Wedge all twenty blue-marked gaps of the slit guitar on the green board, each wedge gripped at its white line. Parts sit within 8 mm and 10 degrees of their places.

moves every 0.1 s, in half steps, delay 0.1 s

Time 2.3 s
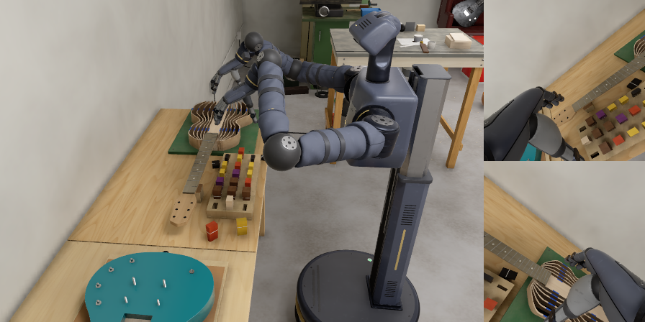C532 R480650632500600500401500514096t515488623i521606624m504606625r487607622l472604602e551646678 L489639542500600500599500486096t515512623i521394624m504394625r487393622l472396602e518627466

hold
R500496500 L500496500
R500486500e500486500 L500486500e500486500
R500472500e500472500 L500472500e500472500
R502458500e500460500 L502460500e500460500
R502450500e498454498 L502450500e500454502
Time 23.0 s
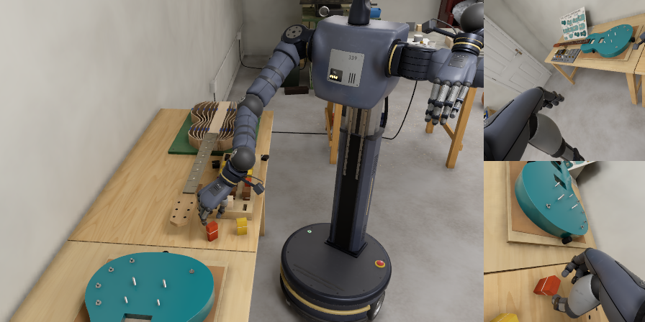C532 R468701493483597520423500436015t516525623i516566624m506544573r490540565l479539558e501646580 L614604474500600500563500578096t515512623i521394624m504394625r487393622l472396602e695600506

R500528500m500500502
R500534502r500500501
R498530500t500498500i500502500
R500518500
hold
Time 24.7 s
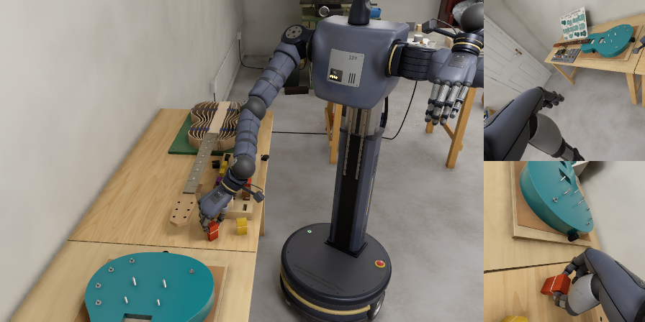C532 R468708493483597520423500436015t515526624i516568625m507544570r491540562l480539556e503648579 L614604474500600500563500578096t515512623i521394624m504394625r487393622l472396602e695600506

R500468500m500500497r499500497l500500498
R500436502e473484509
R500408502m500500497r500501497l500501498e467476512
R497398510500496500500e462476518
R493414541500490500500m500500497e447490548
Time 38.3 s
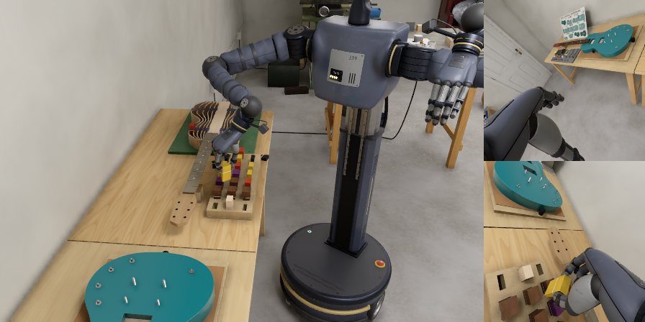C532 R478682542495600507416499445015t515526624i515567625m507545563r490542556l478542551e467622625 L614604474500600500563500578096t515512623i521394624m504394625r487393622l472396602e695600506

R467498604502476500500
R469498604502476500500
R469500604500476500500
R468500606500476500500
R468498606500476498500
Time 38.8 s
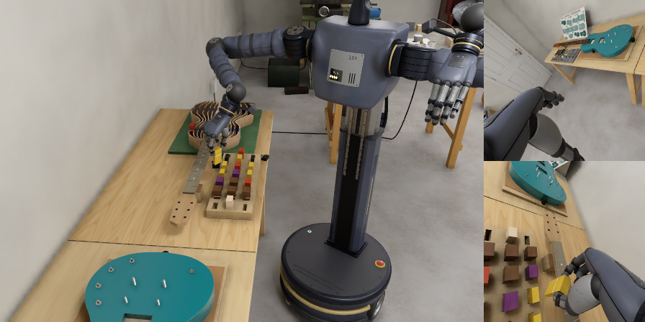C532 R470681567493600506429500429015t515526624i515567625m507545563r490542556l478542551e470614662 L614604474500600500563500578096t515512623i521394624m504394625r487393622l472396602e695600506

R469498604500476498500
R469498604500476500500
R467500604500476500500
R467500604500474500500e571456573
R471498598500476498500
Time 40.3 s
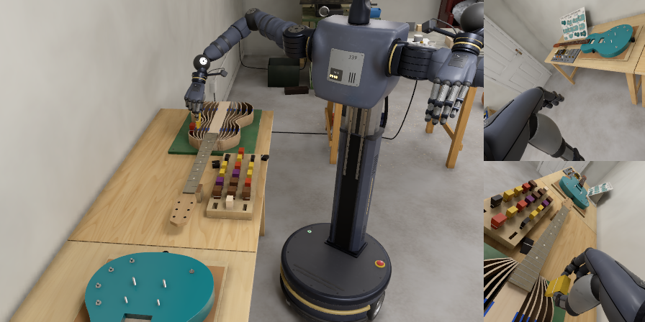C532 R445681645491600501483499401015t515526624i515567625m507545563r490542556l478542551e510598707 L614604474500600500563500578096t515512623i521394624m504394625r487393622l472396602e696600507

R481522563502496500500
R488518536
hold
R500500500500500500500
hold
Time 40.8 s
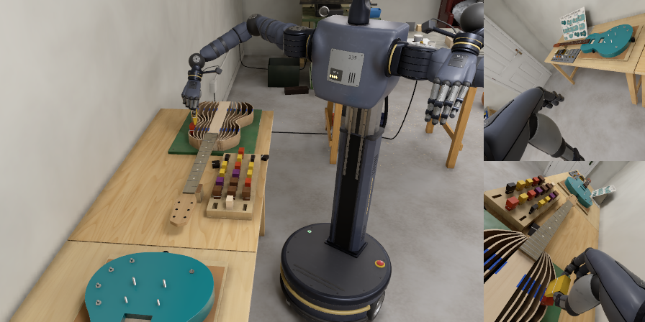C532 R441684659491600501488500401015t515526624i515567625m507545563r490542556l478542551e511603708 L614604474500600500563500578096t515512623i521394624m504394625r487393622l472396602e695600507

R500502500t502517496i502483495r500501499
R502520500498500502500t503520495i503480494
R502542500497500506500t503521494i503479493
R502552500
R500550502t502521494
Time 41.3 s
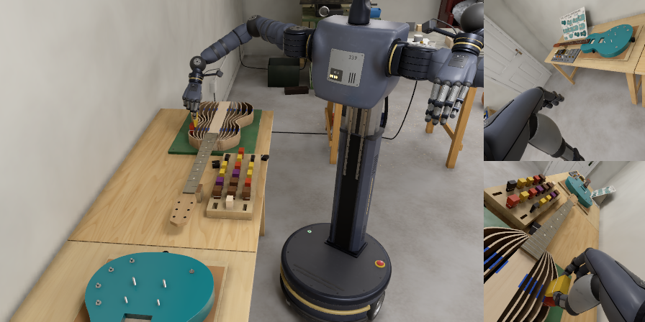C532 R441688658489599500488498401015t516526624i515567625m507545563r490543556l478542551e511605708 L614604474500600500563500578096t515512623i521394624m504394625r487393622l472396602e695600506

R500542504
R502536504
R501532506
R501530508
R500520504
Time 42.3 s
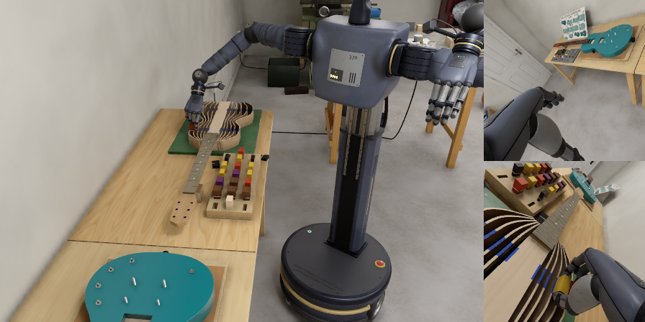C532 R441701660488599499488498401015t515526624i515567625m507545563r490543556l478542551e508611706 L614604474500600500563500578096t515512623i521394624m504394625r487393622l472396602e696600507

R500492500500500500500
hold
hold
R500498500t501516496i503484496
R500496500t500505499i501494499
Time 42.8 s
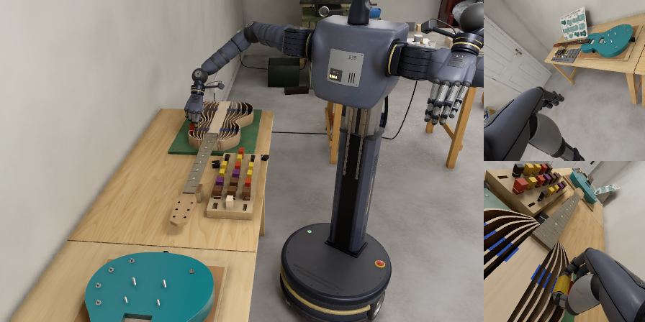C532 R441701660488599499489498401015t515526624i515567625m507545563r490543556l478542551e509610706 L614604474500600500563500578096t515512623i521394624m504394625r487393622l472396602e695600506

R500472500t500499500i500501500
R500448500t500498500i499502500
R502438500t500497500i500503500
R504446500t500493500i500508500m500499503r500499502l500499501
R502468500m500499506r500497503l500499504
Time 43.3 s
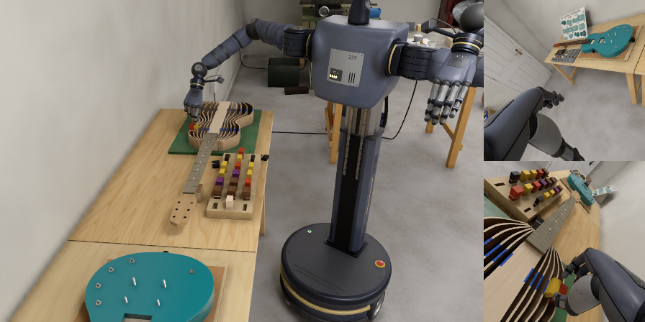C532 R441692660488599499488498401018t515524624i515569625m507545563r490543556l478542551e511607708 L614604474500600500563500578096t515512623i521394624m504394625r487393622l472396602e695600506

Rt500495500m500498507r500498506l500499503
R498500500m499500506r500499504l501499505
Rm499500505l500500503
Rm500501504r500501504l500500503
Rl500500502 B500500499
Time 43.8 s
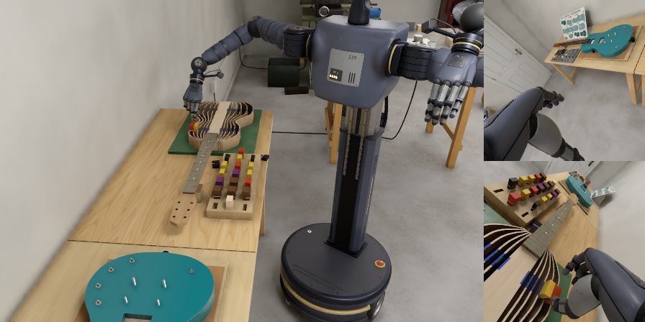C532 R441688660488599499488498401027t515517624i515576625m506543571r490540561l478540556e512606708 L614604474500600500563500578096t515512623i521394624m504394625r487393622l472396602e695600506

R500500496 L498500500 B500500498
R500500496500498500500r500500502 L496500500 B500500496
R500500496r500499501l501499501 L494500499500502500500 B500500495
R497500494 L492500499 B500500493
R497500490 L494500499 B500500492
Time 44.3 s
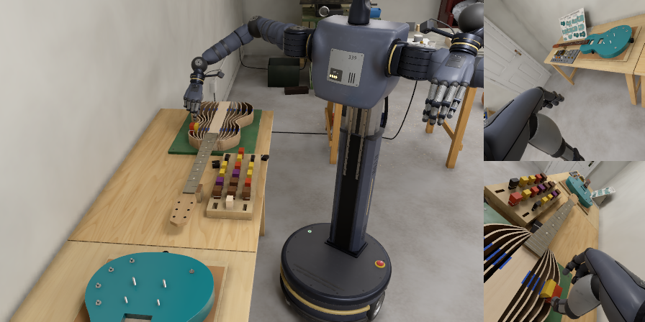C532 R441688661488599499488498401028t515517624i515576625m507544574r490541566l478540559e513606709 L612604474500600500564500577096t515512623i521394624m504394625r487393622l472396602e694600505

R497500488500498500500 L494500499 B500500490
R496500484500496500500 L496500500500502500500 B500500489
R494500481500496500500 L494500501 B500500488
R492500479500496500500 B500500488
R491500475500496500500 L496500500 B500500486
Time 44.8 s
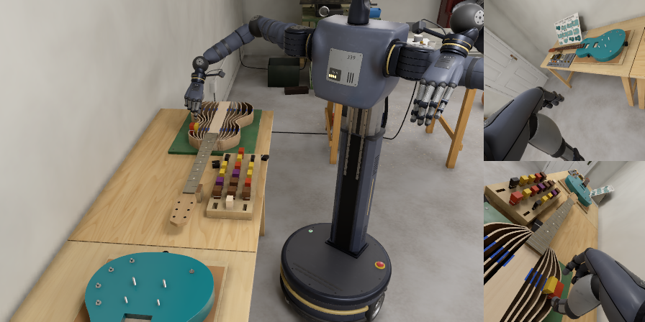C532 R442688663488599500487498401028t515517624i515576625m507544574r490540566l479539559e514606711 L605604474500600500568500574096t515512623i521394624m504394625r487393622l472396602e689600501

R491500473500496500500 L494500499 B500500485
R493500473500494500500 L494500499500502500500 B500500483
R490500469500494500500 L494500501 B500500483
R488500467500494500500 L494500501500502500500 B500500481
R488498463500494500500 B500500481
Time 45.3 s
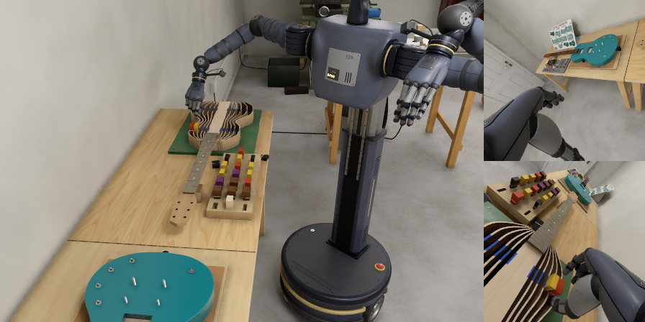C532 R443688664488599500486498401028t515517624i515576625m507544574r490540566l479539559e515606714 L597604474500600500572500570096t515512623i521394624m504394625r487393622l472396602e681599495

R488500463500494500500 L496500500 B500500479
R487500459498492500500 B500500479
R487500459498492500500 L496500500 B500500478
R485498455500492502500 L496498500500502500500 B500500478
R485500455500492500500 L496498500 B500500477
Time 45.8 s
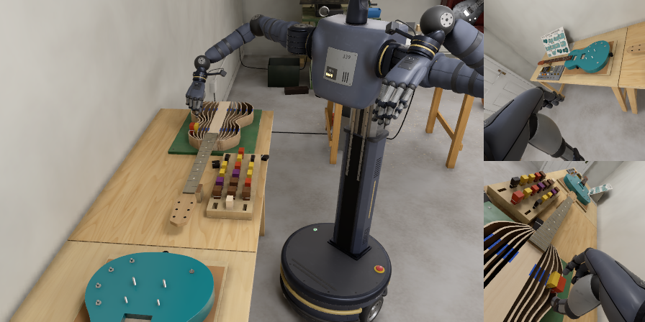C532 R443688666488599499485497401028t515517624i515576625m507544574r490540566l479539559e515606717 L584604475500600500578500563096t515512623i521394624m504394625r487393622l472396602e671599489

R485500453500492500500 L498500500 B500500476
R484500451500492500500 L498500500 B500500475
R484500451500492500500 L498500500 B500500475
R482500450500490500500 L498500500 B500500475
R482498448500490500500 B500500475
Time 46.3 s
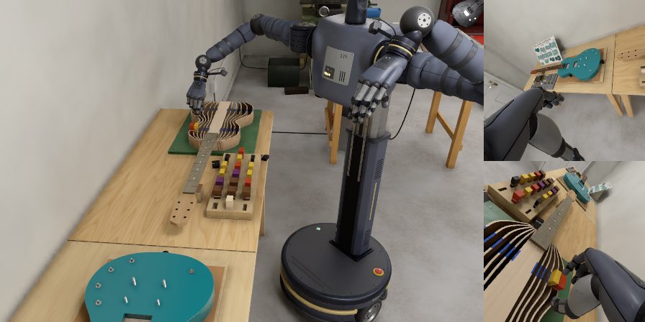C532 R444688668488599500483498401028t515517624i515576625m507544574r490540566l479539559e515606720 L571604477500600500584500555096t515512623i521394624m504394625r487393622l472396602e659599483

R482498448500490500500 B500500475
R482500448500490502500 B500500475
R482500448500490502500 L500500502 B500500475
R482500448500492500500 B500500475
R482500448500492500500 B500500475
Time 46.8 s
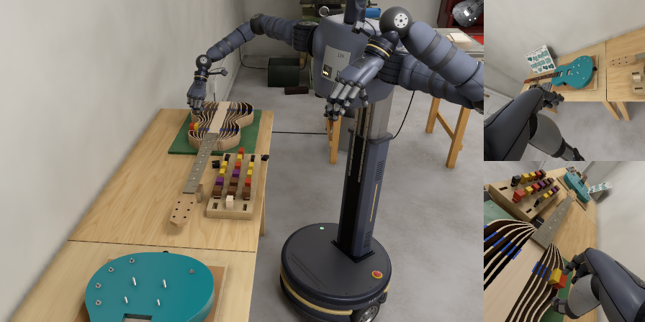C532 R444688669488599500483498401028t515517624i515576625m507544574r490540566l479539559e515606722 L559604481500600500588500547096t515512623i521394624m504394625r487393622l472396602e647599478

R482500448500490500500 B500500475
R482500450500490500500 B500500476
R482500450500490500500 B500500476
R482498450500492500500 L502500498 B500500477
R482498450500492500500 B500500477
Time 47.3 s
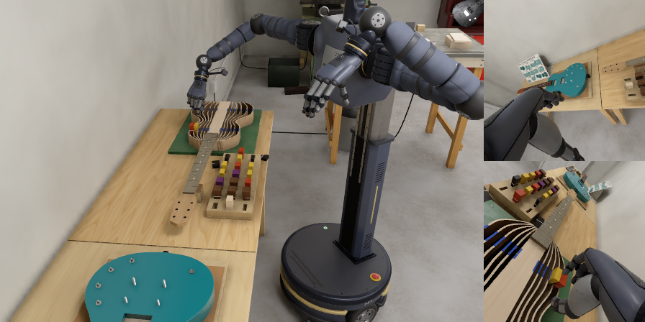C532 R444688669488599500483498402028t515517624i515576625m507544574r490540566l479539559e515606723 L548604485500600500592500539096t515512623i521394624m504394625r487393622l472396602e634599474

R482500450500490500500 L504500500 B500500478
R484500451498490500500 B500500478
R485500453498492502500 L502498498 B500500480
R485500455500492502500 L504498498 B500500480
R485498455500492500500 L504500498500498500500 B500500481
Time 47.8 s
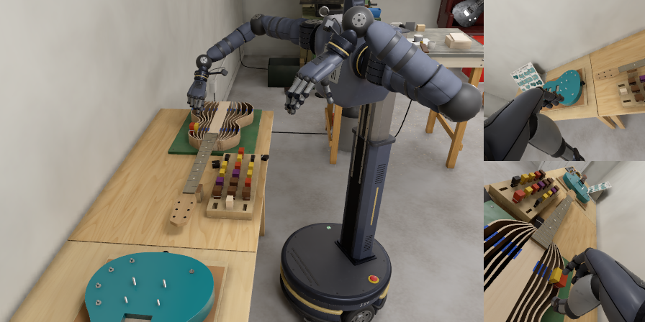C532 R444688669488599500483498402028t515517624i515576625m507544574r490540566l479539559e516607724 L537604490500600500595500531096t515512623i521394624m504394625r487393622l472396602e624599472

R485498459500494500500 L504500498 B500500482
R486500461500494500500 L504500498 B500500484
R488500461500492500500e469496475 L506500497 B500500485
R488500463500492500500 B500500485
R488498469500494500500 L504500498500498500500 B500500486
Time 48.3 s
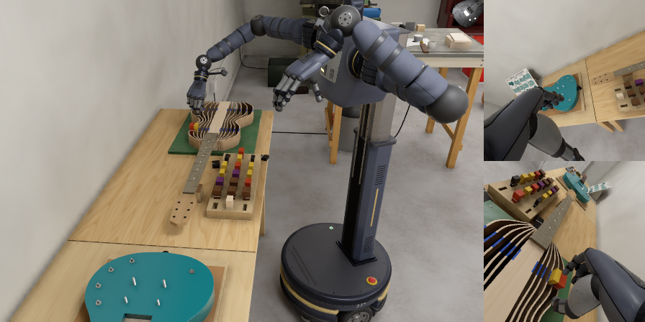C532 R444688668488599500483498401028t515517624i515576625m507544574r490540566l479539559e515607723 L530604494500600500597500525096t515512623i521394624m504394625r487393622l472396602e616600471

R491500471500496500500 L504498498 B500500488
R491500471500496500500 L506500497 B500500490
R491500473500494500500 L506500497 B500500491
R491500477 L506500497500498500500 B500500491
R494500481500496500500 L506500495 B500500493
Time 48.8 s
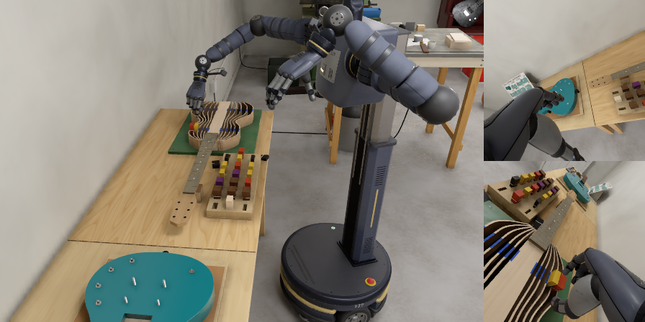C532 R444688667488599500484498401028t515517624i515576625m507544574r490540566l479539559e514607722 L527604496500600500598500522096t515512623i521394624m504394625r487393622l472396602e610600471

R494500483 L506500497 B500500495
R494498485500498500500 L506500497 B500500496
R495498489500498502500 L506500495500498500500
R497498490 L506500495
R499500490500498500500 L506500497500498500500
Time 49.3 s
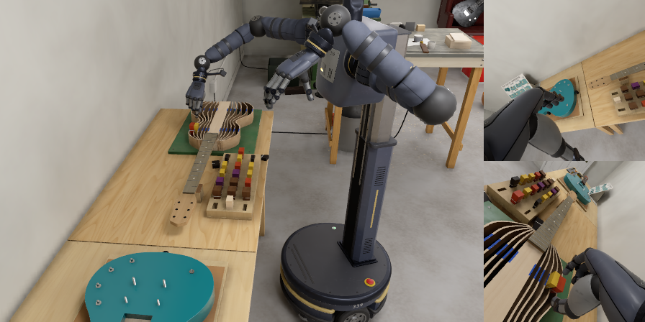C532 R443688666488599500485498401028t515517624i515576625m507544574r490540566l479539559e514608721 L526604497500600500598500522096t515512623i521394624m504394625r487393622l472396602e609600471

R497500492 L506500497
R498500496
hold
hold
hold
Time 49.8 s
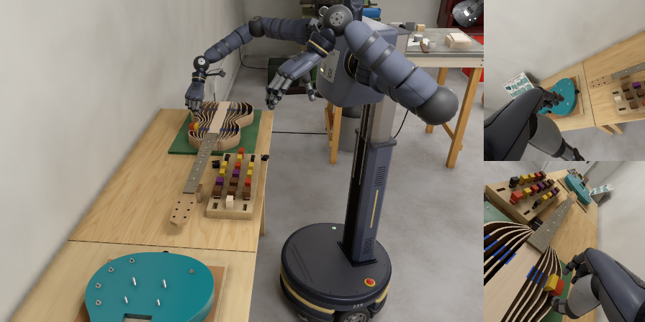C532 R443688664488599500486498401028t515517624i515576625m507544574r490540566l479539559e513608720 L527604496500600500597500522096t515512623i521394624m504394625r487393622l472396602e610600471

R523502475503502508500
R545504449506506513500
R559502435506506517500
R561502433506506519500e500454498 Le500500498
R554502440504506518500e486442483
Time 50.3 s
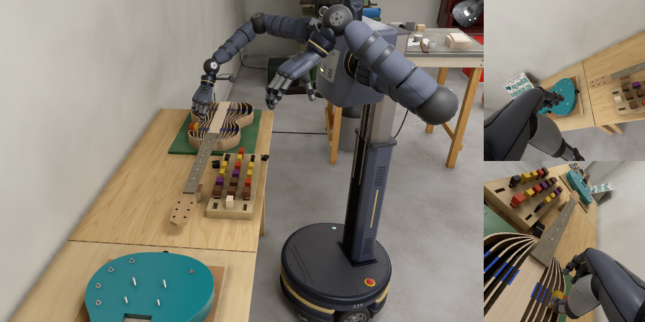C532 R450689656480598504483500402028t515517624i515576625m507544574r490540566l479539559e515605722 L527604496500600500597500522096t515512623i521394624m504394625r487393622l472396602e610600471

R539500453503504512500e479450474
R530502466503504508500e488474485
R529504469501504506500e496506496
R529504471501502506500e507536511
R527502473503502508500e512548517
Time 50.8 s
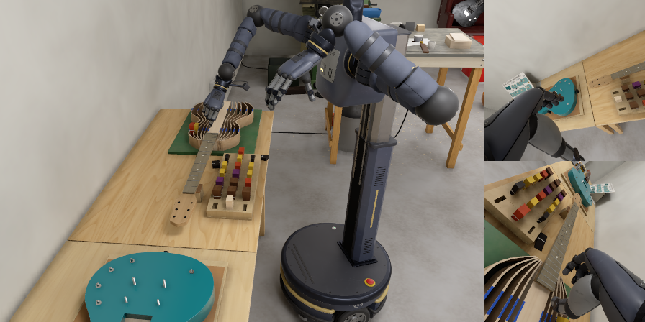C532 R461689643469595507479501402028t515517624i515576625m507544574r490540566l479539559e512596719 L527604496500600500597500522096t515512623i521394624m504394625r487393622l472396602e610600471

R540502459506506513500e509562511 Le498500500
R553502438506508519500e497568494
R566504424506508521500e483568478
R573504417507508523500
R582504420507508525500
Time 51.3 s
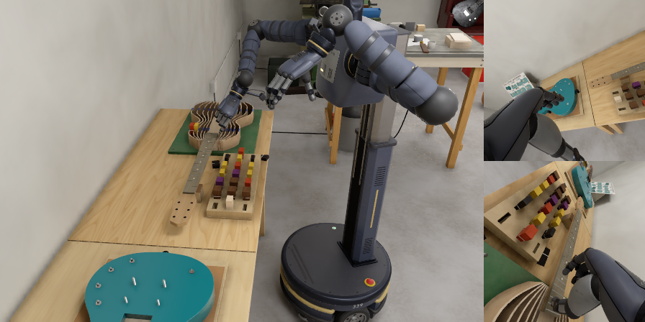C532 R474690629456589515473503404028t515517624i515576625m507544574r490540566l479539559e512612719 L527604496500600500597500522096t515512623i521394624m504394625r487393622l472396602e610600471

R589506428507508525500
R594506441507510525500e462576412
R602504458509510525500
R606506480509508525500
R609512504509508525500e509592422
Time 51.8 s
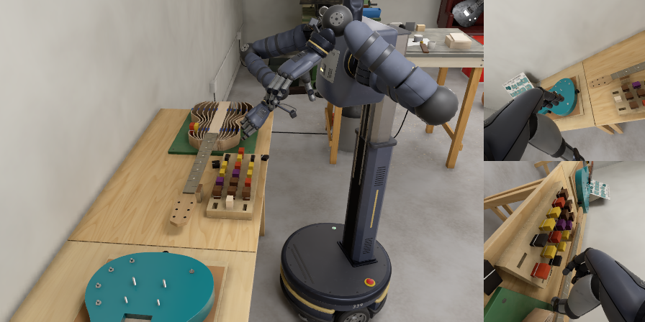C532 R499691613439576524465501406028t515517624i515576625m507544574r490540566l479539559e503632698 L527604496500600500597500522096t515512623i521394624m504394625r487393622l472396602e610600471

R597532517508508521500e525588439
R570562516506508517500e553594470
R542580511505506511500e569586504
R519580508505502506500e554556514
R502560504e525522507
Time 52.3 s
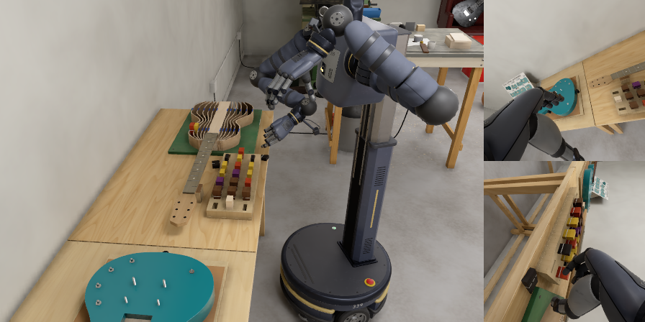C532 R518704616430565531459500409028t515517624i515576625m507544574r490540566l479539559e514656687 L527604496500600500597500522096t515512623i521394624m504394625r487393622l472396602e610600471

hold
R500506500
R500500500
hold
R500508500
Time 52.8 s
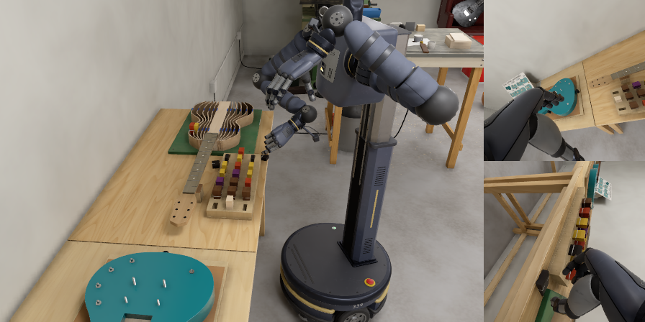C532 R518709616430564532459500409028t515517624i515576625m507544574r490540566l479539559e517659688 L527604496500600500597500522096t515512623i521394624m504394625r487393622l472396602e611600471

R498522500
R498534498
R500536500
R502532500
R500526500
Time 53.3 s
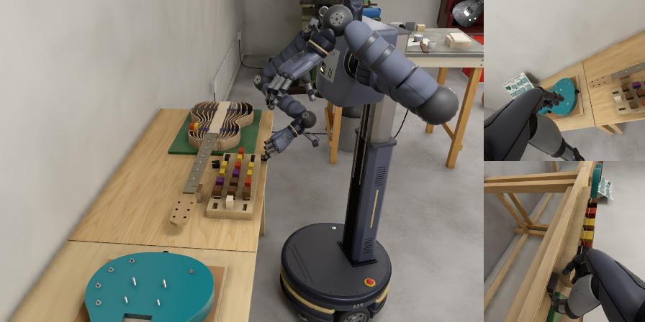C532 R518716616430564532459500409028t515517624i515576625m507544574r490540566l479539559e518661688 L527604496500600500597500522096t515512623i521394624m504394625r487393622l472396602e611600471

R500516500
hold
hold
Rt500504500i500496500
Rt500512500i500488500
Rt500512500i500488500
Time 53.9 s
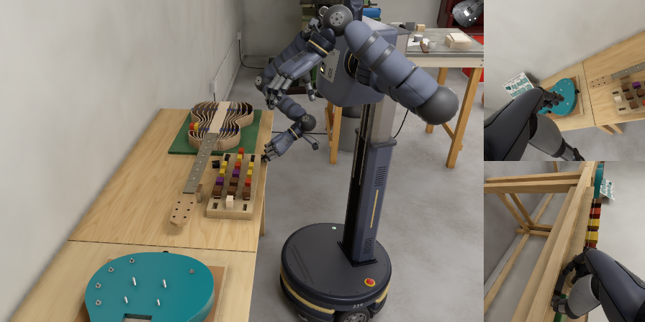C532 R518719616430564532459500409028t515517624i515576625m507544574r490540566l479539559e519662688 L527604496500600500597500522096t515512623i521394624m504394625r487393622l472396602e611600471

Rt500511500i501489500
Rt500502499i501496499
Rt501508497i502490497m500500497r500500498l500500498
Rt501514496i502485495r500500497
Rt501515496m500500497l501500497
